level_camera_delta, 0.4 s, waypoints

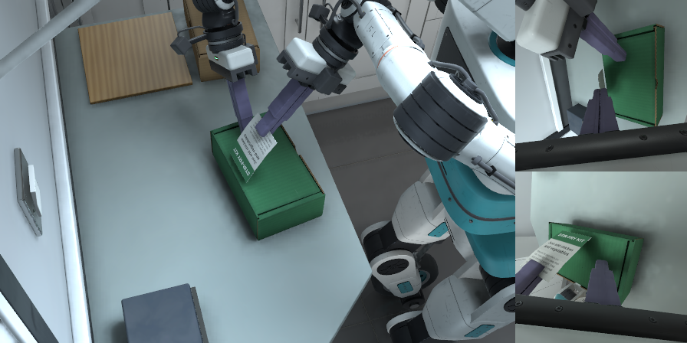R -16 925 769, 22 85 -48, -35 53 77, 0. L 15 845 712, -59 77 -26, 70 64 32, 0. Base. Camera 1931, 0 81 59, 100 0 0

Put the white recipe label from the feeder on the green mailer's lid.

R500508500500500500500 L511525504500500500501 B500500500
